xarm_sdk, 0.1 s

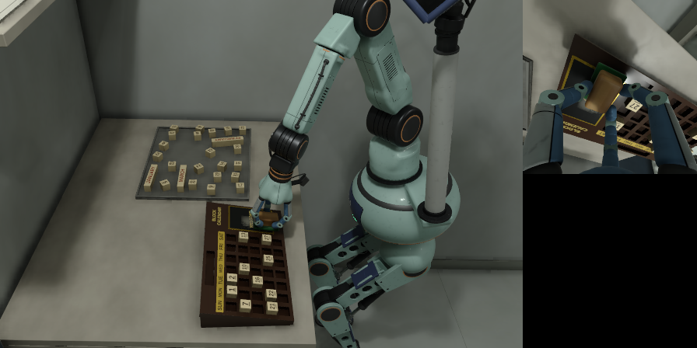R 335 198 60, 18 0 -98, 3 100 0, 39, tips 0 -36 149, 21 11 147, -18 13 146. Base. Camera 443 1186 960, -7 -80 -60, -100 7 2
arm.set_servo_cartesian([335.2, 198.3, 59.7, 180.0, 10.2, 178.3])
arm.set_gripper_position(233)
arm.move_thumb(0.0, -36.1, 148.5)
arm.move_index(21.0, 10.8, 147.4)
arm.move_middle(-18.5, 13.0, 146.5)
base.move(0.0, 0.0, 0.0)

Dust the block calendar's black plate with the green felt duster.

arm.set_servo_cartesian([358.6, 203.6, 62.6, 179.6, 10.1, 178.3])
arm.set_gripper_position(141)
arm.move_thumb(0.0, -29.8, 147.4)
arm.move_index(20.7, 7.5, 147.0)
arm.move_middle(-18.7, 10.2, 146.1)
base.move(0.0, 0.2, 0.0)
